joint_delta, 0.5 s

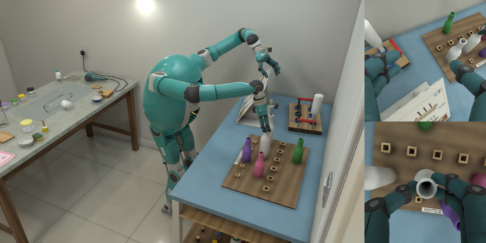R joints 105 45 -75 66 -90 76 -66, 658 -118 185, 32 12 -94, 35 -94 0, 16, tips 0 -17 145, 12 16 146, -12 17 146. L joints 116 87 -75 119 -95 60 -44, 532 192 349, 71 -27 -65, -35 -94 1, 71, tips 0 45 146, 12 -43 146, -12 -43 147. Torso joints 467. Base. Camera 1109 -1456 1037, -51 69 -51, 81 59 -1

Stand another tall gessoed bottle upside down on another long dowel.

R564492523436532569467485t500521490i500484493m500483494 L510515546487558484702501t500500500i500500500m500500500 B500500500
